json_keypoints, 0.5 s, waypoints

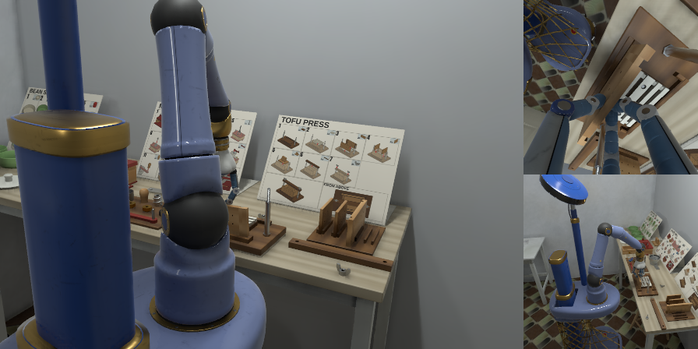R 383 198 948, 1 -5 -100, 99 15 0, 5, tips 0 -16 146, 3 5 145, -7 6 143. Base. Camera -472 -459 1363, 81 50 -29, 54 -84 4
{"arm": {"points": [382.3, 203.8, 1067.8, 371.0, 195.8, 947.9, 395.3, 199.5, 947.9], "thumb": [0.0, -15.8, 145.6], "index": [2.7, 5.4, 144.8], "middle": [-7.0, 5.6, 142.6]}, "base": [0.0, 0.0, 0.000]}

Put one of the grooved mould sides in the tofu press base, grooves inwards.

{"arm": {"points": [384.0, 193.2, 1061.7, 358.3, 188.7, 941.7, 409.8, 196.5, 941.7], "thumb": [-1.0, 16.2, 122.6], "index": [-22.4, -22.6, 115.7], "middle": [20.9, -12.6, 115.2]}}
